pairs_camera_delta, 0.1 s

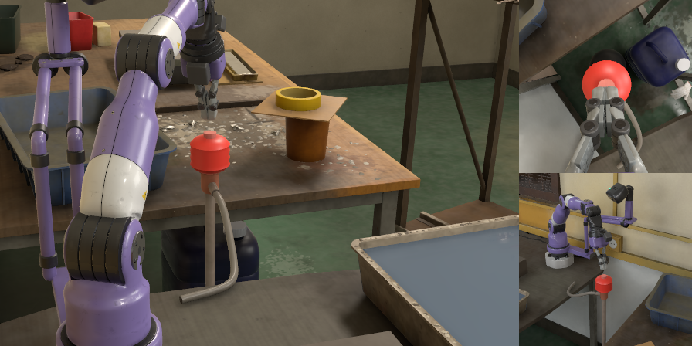R -84 -103 1299, 4 73 68, 98 8 -15, 0. Camera 606, 2 -93 -37

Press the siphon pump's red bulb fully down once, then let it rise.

position x=+0 y=+0 z=+0 rotation rx=+0.1 ry=+0.0 rz=-0.1
